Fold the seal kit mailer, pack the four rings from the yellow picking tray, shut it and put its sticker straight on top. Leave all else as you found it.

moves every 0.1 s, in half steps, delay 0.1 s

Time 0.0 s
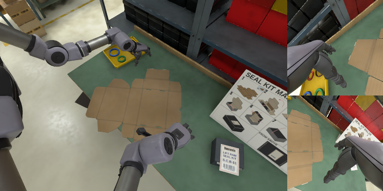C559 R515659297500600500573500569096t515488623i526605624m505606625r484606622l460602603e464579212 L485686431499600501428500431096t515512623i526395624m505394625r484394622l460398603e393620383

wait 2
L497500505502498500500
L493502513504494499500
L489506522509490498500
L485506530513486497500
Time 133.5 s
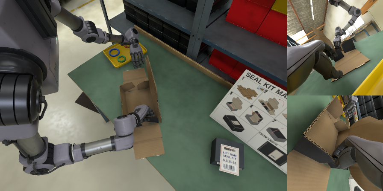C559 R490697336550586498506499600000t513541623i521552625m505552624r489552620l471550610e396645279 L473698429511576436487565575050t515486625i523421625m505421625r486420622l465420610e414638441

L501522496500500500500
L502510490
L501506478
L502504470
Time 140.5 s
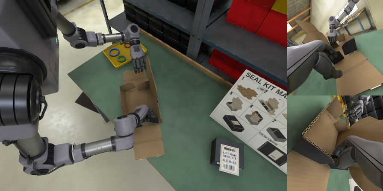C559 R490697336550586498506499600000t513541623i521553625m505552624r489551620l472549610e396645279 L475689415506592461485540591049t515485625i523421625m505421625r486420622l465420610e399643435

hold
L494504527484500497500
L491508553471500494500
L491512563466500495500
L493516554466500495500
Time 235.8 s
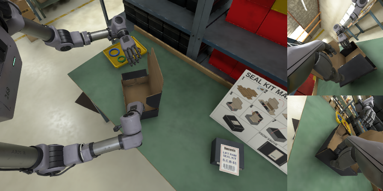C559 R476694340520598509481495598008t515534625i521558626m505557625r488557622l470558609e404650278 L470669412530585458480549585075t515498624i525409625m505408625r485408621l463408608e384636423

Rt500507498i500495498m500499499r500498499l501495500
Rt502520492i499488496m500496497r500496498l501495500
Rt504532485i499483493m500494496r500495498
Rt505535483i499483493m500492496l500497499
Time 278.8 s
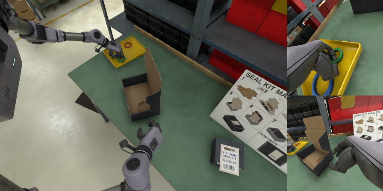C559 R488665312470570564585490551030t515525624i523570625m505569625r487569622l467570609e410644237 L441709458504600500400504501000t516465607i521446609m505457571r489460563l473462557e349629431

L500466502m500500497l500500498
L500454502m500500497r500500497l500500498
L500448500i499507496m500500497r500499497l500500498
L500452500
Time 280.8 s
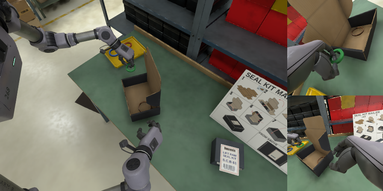C559 R488665312470570564585490551030t515525624i523570625m505569625r487569622l467570609e410644237 L466684412503600498411504545000t515465607i521447610m505455563r488458556l472461551e366640420

L546496410500526500500
L546496410498526500500
L548500408498524500500
L542516417500522500500
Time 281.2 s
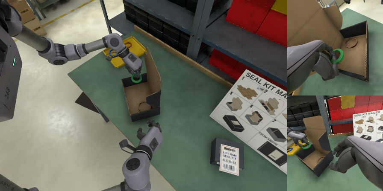C559 R488665312470570564585490551030t515525624i523570625m505569625r487569622l467570609e410644237 L476683392503600497421504561000t515465607i521447610m505455563r488458556l472461551e380646404

L536536426500522500500t502494498i499508495r500499500l500499500
L522562456
L510584484
L500584498500500500500
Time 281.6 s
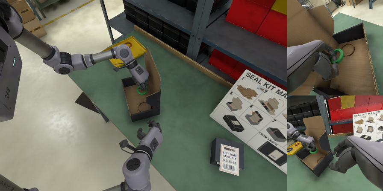C559 R488665312470570564585490551030t515525624i523570625m505569625r487569622l467570609e410644237 L482696381503600497427504568000t515465607i521447610m505455563r488457556l472460551e387648393

L498572502
L500552502
L500538502t501495498i499506496
L500520502t501498500i500502499
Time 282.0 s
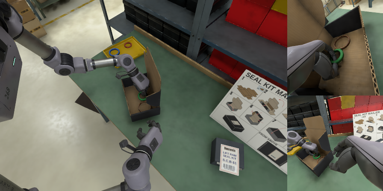C559 R488665312470570564585490551030t515525624i523570625m505569625r487569622l467570609e410644237 L482708381503600497427504569000t515465607i521447610m505455563r488457556l472460551e388648392

Lt500501500i500499500
hold
Li500499500
Lt500501500
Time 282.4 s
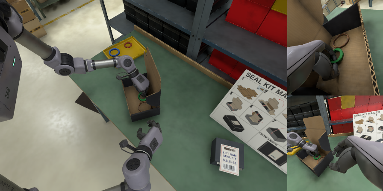C559 R488665312470570564585490551030t515525624i523570625m505569625r487569622l467570609e410644237 L482709381503600497427504569002t515467608i522445610m505455563r488457556l472460551e388648392

L500500500t500503500i500497500
Lt500508501i501491499m500501503r500501503l500501502
Lt500507500i501490499m500500506r500502506l501502505
Lt500503500i500494500m500500506r500503507l501502506
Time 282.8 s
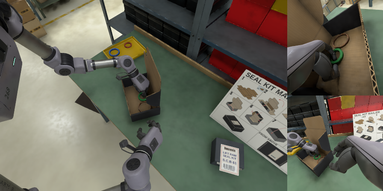C559 R488665312470570564585490551030t515525624i523570625m505569625r487569622l467570609e410644237 L482709381503600497427504568011t515473608i522438609m505456566r488458559l473461553e388648392

L500498500t500499500m500500506r500502506l500501505
L500488500t500497500m500501505r500501504l500501504
L500478500t500498500m500501504
L500472500m500500503r500500502
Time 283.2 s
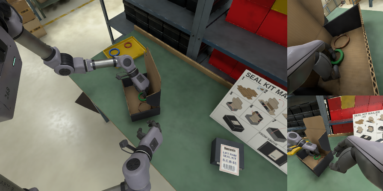C559 R488665312470570564585490551030t515525624i523570625m505569625r487569622l467570609e410644237 L482707381503600497427504568011t515472608i522436610m505457572r489460565l473462559e388648392

L500466500t500502500i500498500r500500501
L500438500
L497410505500498500500i500498500
L485414530500492500500
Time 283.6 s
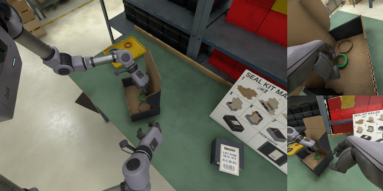C559 R488665312470570565585490551030t515525624i523570625m505569625r487569622l467570609e410644237 L481693382503600497427504568013t515473608i523434610m505456574r489460566l473463559e386648394

L472432555500486500500
L460462579500478502500
L454488592498474502500
L450500598498474500500
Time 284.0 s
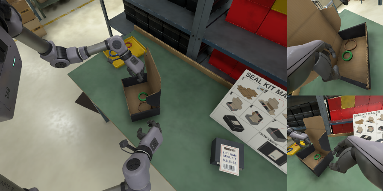C559 R488665312470570565585490551030t515525624i523570625m505569625r487569622l467570609e410644237 L475684395503600498419504558013t515473608i523434610m505456574r489460566l473463559e379646404

L450502598500474500500
L450502598500472500500
L454502599500472500500
L462504600502472500500
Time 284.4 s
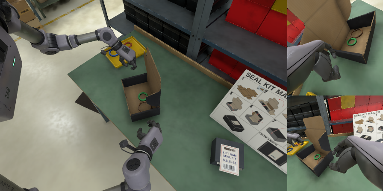C559 R488665312470570565585490551030t515525624i523570625m505569625r487569622l467570609e410644237 L463684419504600498408504538013t515473608i523434610m505456574r489460566l473463559e361636425

L470506604502472500500
L477508608500472500500
L482508604500474500500
L483510607500472500500
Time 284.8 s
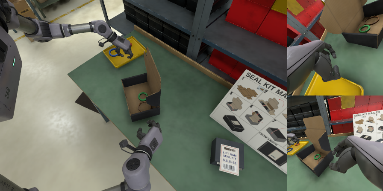C559 R488665312470570565585490551030t515525624i523570625m505569625r487569622l467570609e410644237 L458685442504600499402504518013t515473608i523434610m505456574r489460566l473463559e356626436

L484510605502472500500
L483510607502472500500
L485510607502472498500
L484510605502474498500
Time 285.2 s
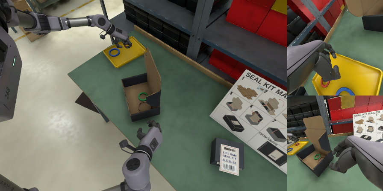C559 R488665312470570565585490551030t515525624i523570625m505569625r487569622l467570609e410644237 L454687466504600499400504497013t515473608i523434610m505456574r489460566l473463559e356621441

L484510605502474500500
L485508609502472500500
L485508597502474500500
L489506559502484500500
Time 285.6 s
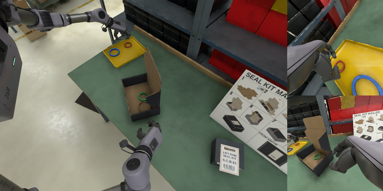C559 R488665312470570565585490551030t515525624i523570625m505569625r487569622l467570609e410644237 L451689486504600500402504479013t515473608i523434610m505456574r489460566l473463559e360620443

L498504520
hold
hold
hold
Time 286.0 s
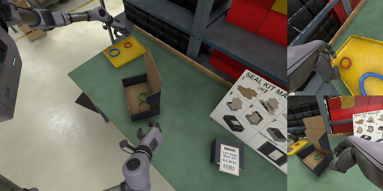C559 R488665312470570564585490551030t515525624i523570625m505569625r487569622l467570609e410644237 L450689491504600501403504475013t515473608i523434610m505456574r489460566l473463559e362619444

hold
L500538498
L500574500
L501580496
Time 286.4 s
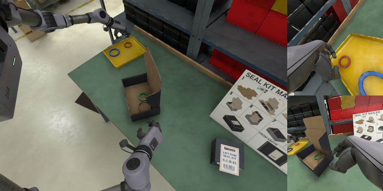C559 R488665312470570564585490551030t515525624i523570625m505569625r487569622l467570609e410644237 L450697491504600501403504475013t515473608i523434610m505456574r489460566l473463559e367623440

L500568498
L500548500
L500534500
L500518500
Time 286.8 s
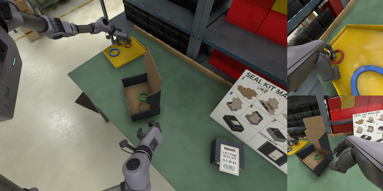C559 R488665312470570564585490551030t515525624i523570625m505569625r487569622l467570609e410644237 L450708491504600501403504475013t515473608i523434610m505456574r489460566l473463559e373627437

hold
Lt500501501
Lt500498501i500502500
Lt500495501i500505500
hold
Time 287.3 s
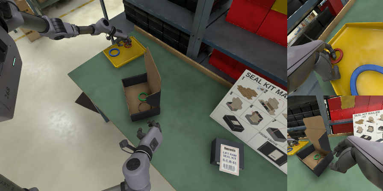C559 R488665312470570565585490551030t515525624i523570625m505569625r487569622l467570609e410644237 L450709491504600501403504475011t516472608i522436610m505456574r489460566l473463559e375627436

Li500505500
Li500505500
Li500505500
Lt500498501i500505500
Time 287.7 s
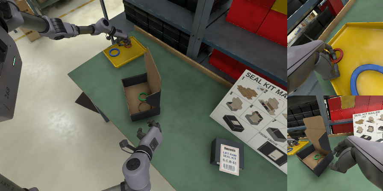C559 R488665312470570565585490551030t515525624i523570625m505569625r487569622l467570609e410644237 L450709491504600501403504475004t516468608i522442610m505456574r489460566l473463559e375627436

Lt500497501i500505500
Lt500497501i500505500
Lt500496500i500505499
Lt500499499i500502498
Lt501496498i500504497m500500498r500500498l500499498
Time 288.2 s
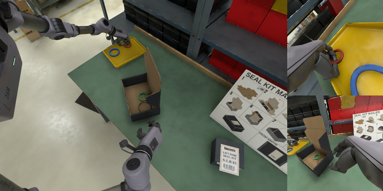C559 R488665312470570565585490551030t515525624i523570625m505569625r487569622l467570609e410644237 L450709491504600501403504475000t516466608i521447610m505456574r489460566l473463559e375627436

Lt501494497i500506495m500500497r500500497l500500497
hold
Lt501493498i500507497m500500497r500500497l500500498
L500492500m500500497r500500497l500500498
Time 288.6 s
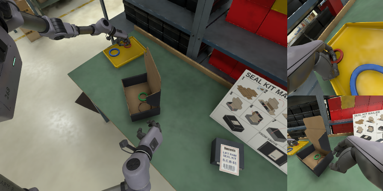C559 R488665312470570565585490551030t515525624i523570625m505569625r487569622l467570609e410644237 L450709491504600501403504475000t515465607i521447609m505456571r489460563l473463556e375628436

L500480500m500500497l500500498
L500466502m500500497r500500497l500500498
L500452502
L500448500i499507495m500500497r500499497l500499498
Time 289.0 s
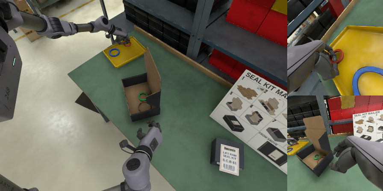C559 R488665312470570564585490551030t515525624i523570625m505569625r487569622l467570609e410644237 L450702491504600502403504475000t515465608i521447610m505456567r489460559l473462554e369625439

L500454498
L500470498m500500497r500499498l500499498
hold
hold
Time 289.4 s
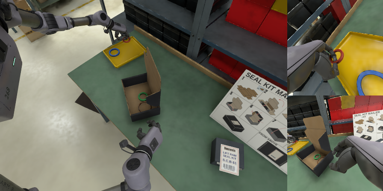C559 R488665312470570565585490551030t515525624i523570625m505569625r487569622l467570609e410644237 L450696491504600502403504475000t515465608i521447609m505456564r488459557l473461552e365622441

Lm500499498r500499499l500499499
L501498494498502500500
L511492459500514500500
L519488420500526500500
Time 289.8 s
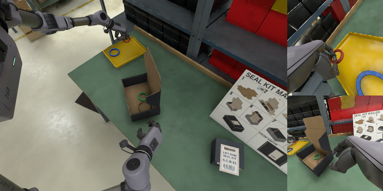C559 R488665312470570565585490551030t515525624i523570625m505569625r487569622l467570609e410644237 L451695487504600501402504479000t515465608i521447609m505455562r488458556l472460551e364623441

L521486402500530500500
L521484400500532500500
L523484401498532500500
L524484399498532500500
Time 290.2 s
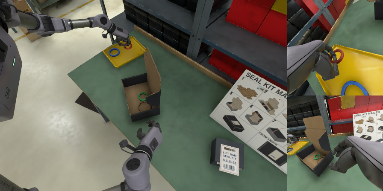C559 R488665312470570564585490551030t515525624i523570625m505569625r487569622l467570609e410644237 L456691466504600501400504502000t515465608i521447609m505455562r488458556l472460551e360625438

L523484401498532502500
L524484399498532502500
L524482399498532500500
L524484399498534500500
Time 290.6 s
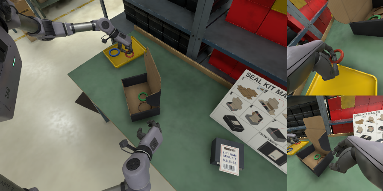C559 R488665312470570564585490551030t515525624i523570625m505569625r487569622l467570609e410644237 L461688444504600499403504525000t515465608i521447609m505455562r488458556l472460551e361629434

L523484401500534500500
L523484401500532500500
L521486400498532500500
L519488400498532502500
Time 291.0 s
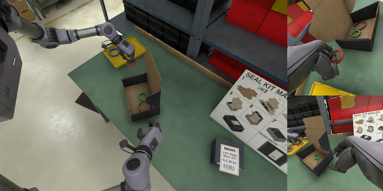C559 R488665312470570564585490551030t515525624i523570625m505569625r487569622l467570609e410644237 L465685422504600499412504548000t515465608i521447609m505455562r488458556l472460551e366636425

L516490397498532502500
L512494398498532500500
L509498400500532500500
L509498400500532500500
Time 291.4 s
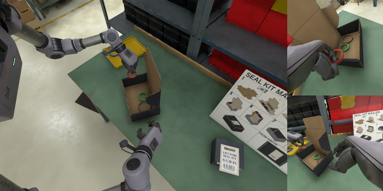C559 R488665312470570564585490551030t515525624i523570625m505569625r487569622l467570609e410644237 L468684400503600498427504568000t515465608i521447609m505455562r488458556l472460551e373644412

L511496400498532500500
L510500398498532502500
L509514410500528502500
L509534422500526500500
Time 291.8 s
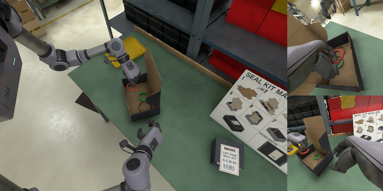C559 R488665312470570564585490551030t515525624i523570625m505569625r487569622l467570609e410644237 L470685378502600497445504583000t515465608i521447609m505455562r488458556l472460551e381648395

L504562452
L500584480498504500500
L498586498
L500572502500500500500
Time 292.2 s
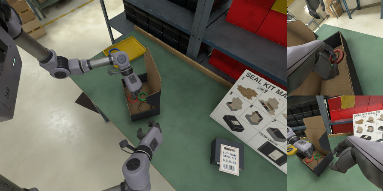C559 R488665312470570564585490551030t515525624i523570625m505569625r487569622l467570609e410644237 L471701372502600496450505587000t515465608i521447609m505455562r488458556l472460551e383649388

L502552502
L500536500t502495498i500505497l500499500
L498520500t501498499i500502499l500499500
Lt500501500i500499500l500501500
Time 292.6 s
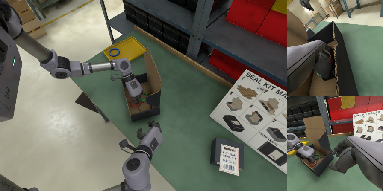C559 R488665312470570564585490551030t515525624i523570625m505569625r487569622l467570609e410644237 L471709372502600496450504587000t515465608i521447610m505455562r488458556l472460551e384649388

Ll500501500
Lt500501500i500499500
Lt500501500
Lt500503500i500497500
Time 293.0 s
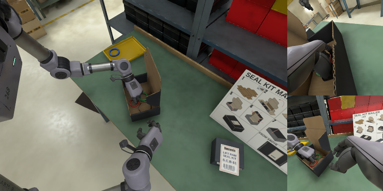C559 R488665312470570564585490551030t515525624i523570625m505569625r487569622l467570609e410644237 L471709372502600496450504587002t515467608i522445610m505455562r488458556l472461551e384649388

Lt500507500i501491499m500501503r500501503l500501502
Lt500507500i501490499m500501506r500501505l500501504
Lt500504500i500493500m500500507r500501506l500501506
Lt500500501m500500506r500501506l500501505
